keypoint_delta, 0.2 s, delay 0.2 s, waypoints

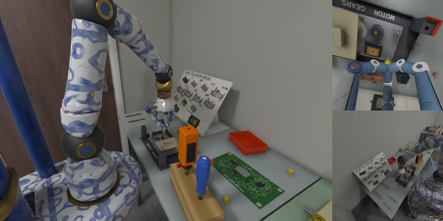R -9 371 649, 0 100 0, -20 0 98, 0, tips 0 -7 133, 7 4 134, -7 4 133. Base. Camera 437, 0 40 92, 100 0 0

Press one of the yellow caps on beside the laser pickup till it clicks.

R500506500t500503498i496497497m504498497 B500500500
